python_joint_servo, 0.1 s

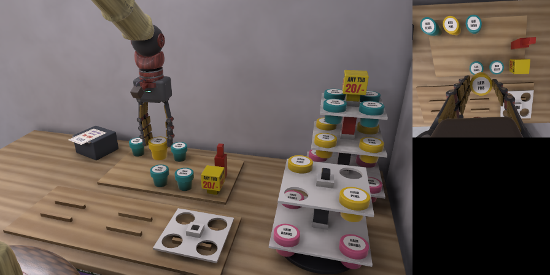R joints -6 17 30 84 0 49 -3, 630 62 182, 0 0 -100, 15 -99 0, 56. Torso joints 259. Base. Camera -122 -487 618, 80 42 -43, 45 -89 -4
arm.servo_j([-0.099, 0.289, 0.518, 1.469, 0.005, 0.855, -0.053])
arm.gripper.move(0.056)
torso.move(0.259)
base.move(0.000, 0.000, 0.000)

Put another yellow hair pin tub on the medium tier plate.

arm.servo_j([-0.012, 0.272, 0.506, 1.471, -0.005, 0.884, -0.134])
arm.gripper.move(0.053)
